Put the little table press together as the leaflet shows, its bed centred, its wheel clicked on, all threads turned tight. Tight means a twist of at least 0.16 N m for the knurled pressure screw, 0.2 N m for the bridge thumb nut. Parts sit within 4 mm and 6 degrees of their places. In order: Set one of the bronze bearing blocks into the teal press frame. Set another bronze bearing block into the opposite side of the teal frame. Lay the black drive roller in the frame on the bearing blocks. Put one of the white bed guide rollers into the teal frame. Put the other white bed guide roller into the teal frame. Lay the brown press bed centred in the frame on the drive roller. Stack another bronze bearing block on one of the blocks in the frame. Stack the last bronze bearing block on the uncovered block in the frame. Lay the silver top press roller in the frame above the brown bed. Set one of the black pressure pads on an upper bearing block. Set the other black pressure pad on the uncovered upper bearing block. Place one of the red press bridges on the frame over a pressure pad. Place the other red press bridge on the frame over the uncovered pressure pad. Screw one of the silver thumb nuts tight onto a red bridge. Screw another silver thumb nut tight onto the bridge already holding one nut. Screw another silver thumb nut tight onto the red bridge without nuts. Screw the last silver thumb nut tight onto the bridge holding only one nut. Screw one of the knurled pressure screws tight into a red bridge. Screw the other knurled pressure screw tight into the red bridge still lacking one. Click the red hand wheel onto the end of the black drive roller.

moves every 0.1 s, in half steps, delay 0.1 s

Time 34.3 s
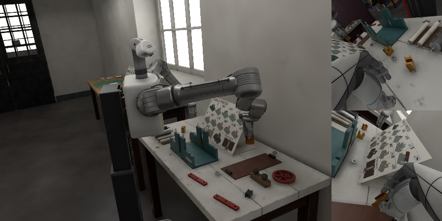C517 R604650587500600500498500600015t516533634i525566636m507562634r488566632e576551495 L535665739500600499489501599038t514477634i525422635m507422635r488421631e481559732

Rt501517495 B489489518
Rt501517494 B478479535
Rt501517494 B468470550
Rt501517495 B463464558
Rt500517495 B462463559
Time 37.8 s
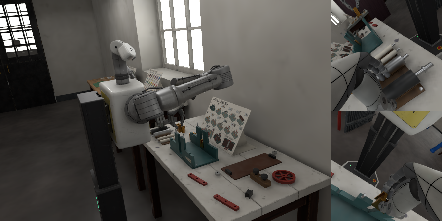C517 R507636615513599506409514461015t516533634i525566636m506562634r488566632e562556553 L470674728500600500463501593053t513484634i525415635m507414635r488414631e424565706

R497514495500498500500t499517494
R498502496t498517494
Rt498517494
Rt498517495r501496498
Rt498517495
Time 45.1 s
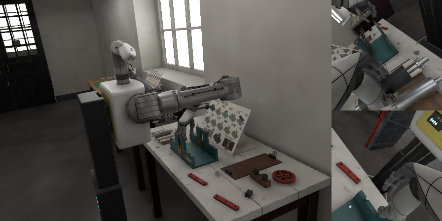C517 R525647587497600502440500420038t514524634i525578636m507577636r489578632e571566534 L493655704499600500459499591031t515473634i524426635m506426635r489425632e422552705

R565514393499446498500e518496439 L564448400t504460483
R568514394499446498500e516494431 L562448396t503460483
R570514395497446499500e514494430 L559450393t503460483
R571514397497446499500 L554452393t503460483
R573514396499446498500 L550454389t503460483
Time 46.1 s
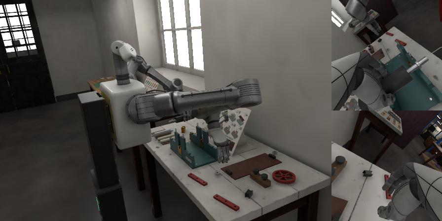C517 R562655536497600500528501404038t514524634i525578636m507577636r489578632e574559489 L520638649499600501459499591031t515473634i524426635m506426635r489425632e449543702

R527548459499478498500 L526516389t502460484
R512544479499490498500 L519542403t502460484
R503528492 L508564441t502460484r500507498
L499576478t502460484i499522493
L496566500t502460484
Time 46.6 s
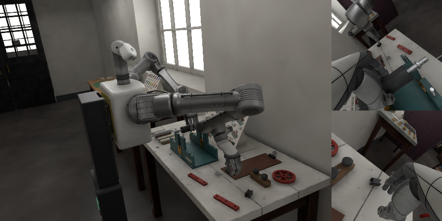C517 R568665529498600499541500409038t514524634i525578636m507577636r489578632e574565484 L526650625499600501459499591031t515473634i524426635m506426635r488425631e470549697

L495544503t502460484
L496518500t502460483
Lt502460483
Lt502460483
L499490498t501460484
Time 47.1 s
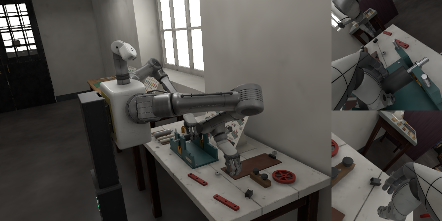C517 R567665529498600499541500409038t514524634i525578636m507577636r489578632e574565484 L525660626499600500459500591031t515473634i525426635m506426635r488425631e472555698

Lt501460484
Lt501460484
R497498499 Lt501460484
R496498500 Lt501460484
Lt501460484
Lt501460484m501513496
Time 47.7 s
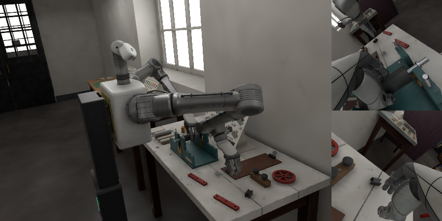C517 R567665529498600499541500409038t514524634i525578636m507577636r489578632e574565485 L526660626499600500459500591031t515473634i525426635m506426635r488425631e472556698

Lt501460484
Lt501460483
L497498497502502499500t501460483
L496514495500504500500t501460483m499513495
L494528496500504500500t501460483
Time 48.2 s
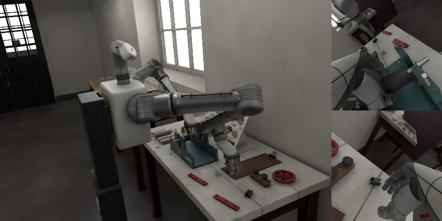C517 R567665529498600499541500409038t514524634i525578636m507577636r489578632e574565485 L525662625499600500461499592031t515473634i525426635m507426636r488425631e473558698

L495534498500504500500t501460483
L497532499t500460483
L498526496t500460484
L498518496t500460484
L497512497t500460484
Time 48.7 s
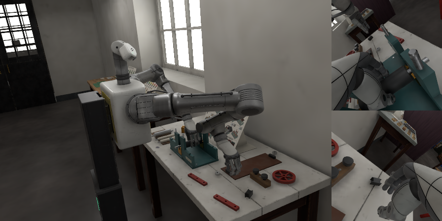C517 R567665529498600499541500409038t514524634i525578636m507577636r489578632e574565485 L525672625499600500462500593031t515473634i525426635m507426636r488425632e475567698

L497504499t500460484
Lt500460484
Lt500460484
Lt500460484
Lt500460484
Lt500460484
Lt500460484
L496490502t500460484
Lt500460484
Lt500461484
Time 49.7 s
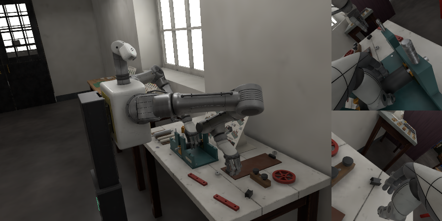C517 R567665529498600499541500409038t514524634i525578636m507577636r489578632e574565485 L525674625499600500462500593031t515473634i525426635m507426636r488425631e474568698

Lt500461484
Lt499461484
L497498499t499469489i499517495m500511496r500506498
Lt499489498i500506499m500504499r500502499
Lt500501500i500499500m500499500r500499500
hold
Li500499500m500499500r500499500
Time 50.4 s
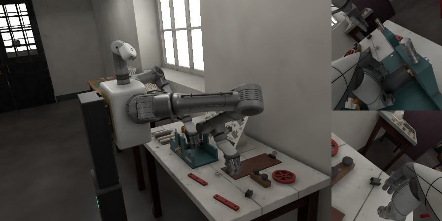C517 R567665529498600499541500409038t514524634i525578636m507577636r489578632e574565485 L525674625499600500462500593034t514475634i525424636m507425636r488424631e475568698

Lt500500499r500499500
L496494500t500502500i500498500m500498500r500497500
L496474500t499506499i499494499m500494499r500494500
L495452504t499509500i499490499m500490499r500491500
L481440526i500489500m500490499r500492500
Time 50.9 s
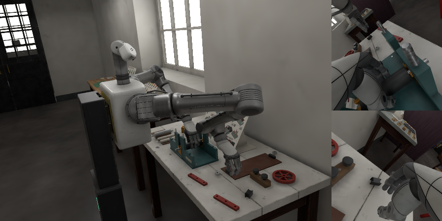C517 R567665529498600499541500409038t514524634i525578636m507577636r489578632e574565485 L525671626499600500462500593043t514479634i525419635m507420636r488419632e473564698

L464442554t499504500i500495500m500496500r501496500
L448468583t500501500i501500500r501500500
L438498604500500500500i500503500
L432514611m500501500
L434520610
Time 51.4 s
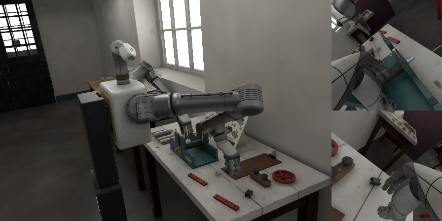C517 R567665529498600499541500409038t514524634i525578636m507577636r489578632e574565485 L513662646500600500462500593055t513485634i525414635m507414635r489414632e446560706

L436522609500498500500
L436522609
L435522607
L436522605
L441522596e468500497
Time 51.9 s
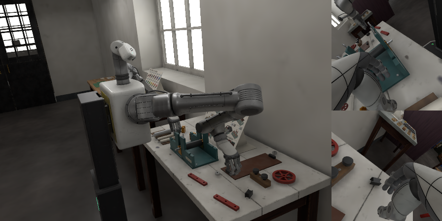C517 R567665529498600499541500409038t514524634i525578636m507577636r489578632e574565485 L495669676500600499461501592054t513485634i525414635m507414635r489414632e424562706

L450518583502498499500
L463516563
L474516543
L485510520
L495502504
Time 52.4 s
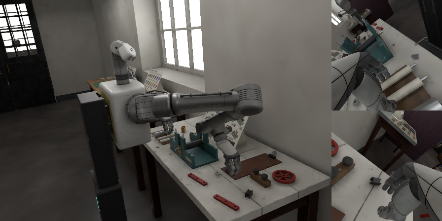C517 R567665529498600499541500409038t514524634i525578636m507577636r489578632e574565485 L484674695501600499461501592054t513485634i525414635m507414635r489414632e419563706

hold
hold
hold
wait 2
L500498496
hold
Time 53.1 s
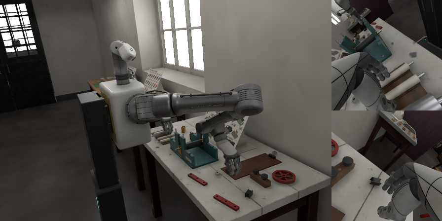C517 R567665529498600499541500409038t514524634i525578636m507577636r489578632e574565485 L484674695501600500461500592054t513485634i525414635m507414635r489414632e420563706

hold
hold
L493510494t501497500i500503500m500504500r500504500
L487524491501500502500t501493500i500507500m500507500r500507500
L487532491t502490500i500510500m500510500r500510500
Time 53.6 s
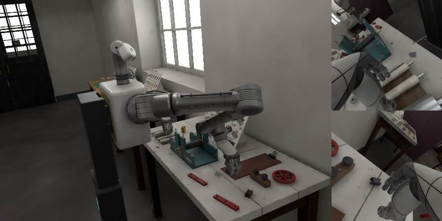C517 R567665529498600499541500409038t514524634i525578636m507577636r489578632e574565485 L483677694500600500461500592048t513482634i525417635m507418635r489417632e420564706

L490532493t502489500i500511500m500510500r500511500
L493530494t502490500i500511500m500511500r500511500
L498526496t501491501i500511500m500511500r500511500
L499514498t501491501i500505500m500507500r500506500
Lt501492500i500505500m500505500r500506500
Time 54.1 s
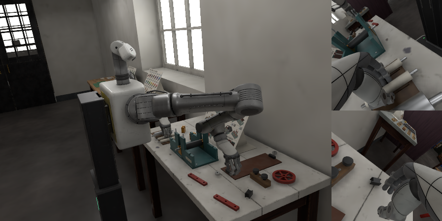C517 R567665529498600499541500409038t514524634i525578636m507577636r489578632e574565485 L482684693500600500461500592020t515468635i525432636m507433636r489433632e422569706

Lt500495498i500504499m500502499r500502499
Lt501482493i499512496m499506497r500504498
Lt503470487i498518493m499510495r500506498
Lt504467485i497519492m499511495r500505498
Lt504467485i497520492m500512495
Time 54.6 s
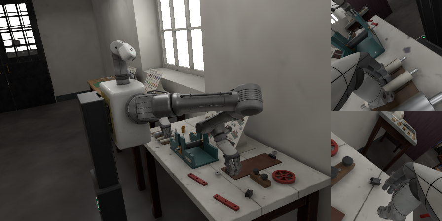C517 R567665529498600499541500409038t514524634i525578636m507577636r489578632e574565485 L482684693500600500461500592016t516466634i525434635m506433635r489434632e422569706

Lt503467486r500506498
L499496498t503468486r500505498
L497478499t503468486
L502458495t503467486
L521446470t503467486
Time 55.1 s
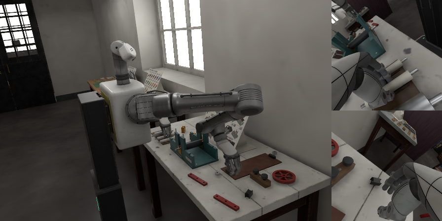C517 R567665530498600499541500409038t514524634i525578636m507577636r489578632e574565485 L482680693500600500461500592016t516466634i526434635m507434635r489434631e420566706

L543444440t503467486
L559448422t503467486
L566454414t503467486e541484503
L565454412t503467486e552484502
L563448413t503467486
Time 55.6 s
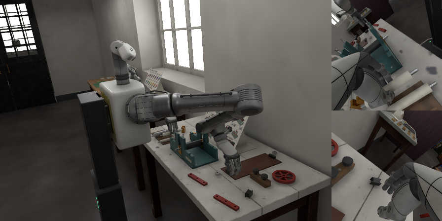C517 R567665529498600499541500409038t514524634i525578636m507577636r489578632e574565485 L498667674500600501461499592016t516466634i526434635m507434635r489434631e428560706

L558446420t503467486
L551446430t503467486
L544452438t503467486i496520492
L536464448t503467486
L522492468t503467486
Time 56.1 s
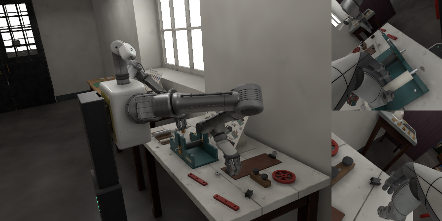C517 R567665529498600499541500409038t514524634i525578636m507577636r489578632e574565485 L511655656500600501461499592016t516466634i524434635m507434635r489435631e440555706

L510516484t503467486
L503516492t503467486r500504499
Lt503467486
Lt503467486
L497498499t503467486
